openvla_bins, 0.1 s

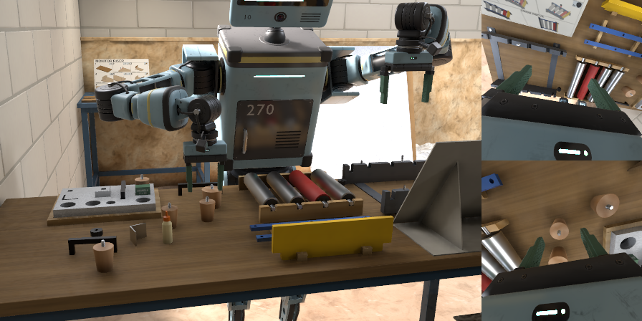R -96 70 1293, -2 96 26, -98 4 -20, 70. L 436 -165 1274, 0 96 27, -98 6 -19, 110. Base. Camera 1363, 1 -96 -27

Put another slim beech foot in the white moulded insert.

130 133 130 128 128 128 162 128 128 128 128 128 128 255 128 128 128
